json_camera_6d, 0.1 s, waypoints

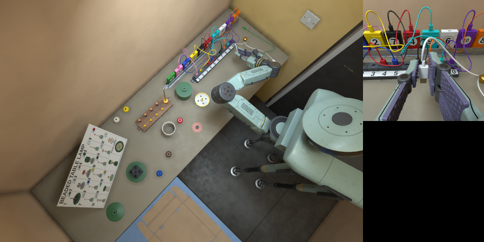R 351 -417 1417, -64 -54 55, 72 -67 17, 16. Base. Camera 1440, 1 -23 -97
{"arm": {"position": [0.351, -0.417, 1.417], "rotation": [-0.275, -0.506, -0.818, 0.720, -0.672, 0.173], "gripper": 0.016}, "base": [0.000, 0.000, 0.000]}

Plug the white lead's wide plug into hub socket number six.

{"arm": {"position": [0.328, -0.405, 1.426], "rotation": [-0.218, -0.453, -0.864, 0.710, -0.681, 0.178], "gripper": 0.000}, "base": [0.000, 0.000, 0.000]}
